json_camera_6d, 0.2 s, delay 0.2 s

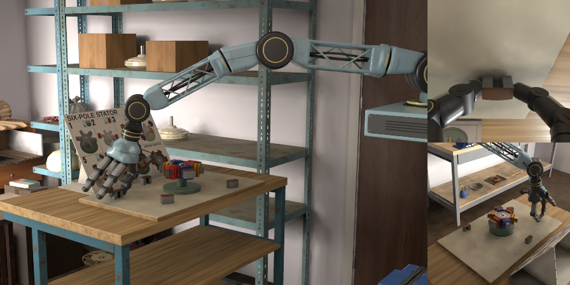R -313 153 1965, -26 94 20, -51 4 -86, 34, tips 0 -31 175, 30 118 162, 0 26 177, -30 119 162. Camera 1385, 0 -98 -17
{"arm": {"position": [-0.313, 0.153, 1.965], "rotation": [0.819, 0.330, -0.469, -0.509, 0.041, -0.860], "gripper": 0.034, "thumb": [0.000, -0.031, 0.175], "index": [0.030, 0.118, 0.162], "middle": [0.000, 0.026, 0.177], "ring": [-0.030, 0.119, 0.162]}}

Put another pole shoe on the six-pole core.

{"arm": {"position": [-0.308, 0.133, 1.966], "rotation": [0.830, 0.326, -0.452, -0.492, 0.044, -0.870], "gripper": 0.019, "thumb": [0.000, -0.011, 0.169], "index": [0.030, 0.106, 0.171], "middle": [0.000, -0.002, 0.166], "ring": [-0.030, 0.106, 0.171]}}
